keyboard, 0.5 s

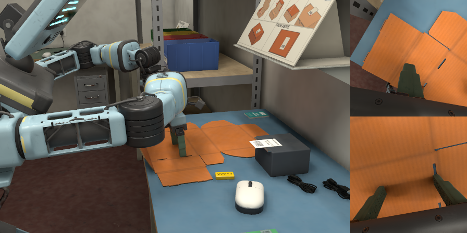R -2 459 1039, 10 99 3, 24 0 -97, 89. L -81 415 1273, 11 99 0, 54 -6 -84, 0. Base. Camera 474, -1 32 95, 100 3 0

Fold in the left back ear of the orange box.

L> d75 f16 w30 i4 e17 j3
